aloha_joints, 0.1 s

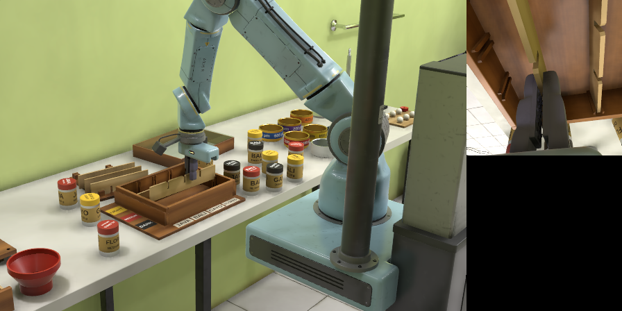R joints -24 41 -21 121 31 29 55, 490 65 836, 0 3 -100, 100 0 0, 3. Torso joints 517. Base. Camera -591 1124 1453, 62 -70 -35, -74 -67 1
[-0.419, 0.718, -0.365, 2.106, 0.547, 0.501, 0.958, 0.04, 0.517, 0.000, 0.000, 0.000]

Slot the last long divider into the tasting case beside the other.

[-0.432, 0.761, -0.363, 2.098, 0.566, 0.466, 0.974, 0.00, 0.517, 0.000, 0.000, 0.000]
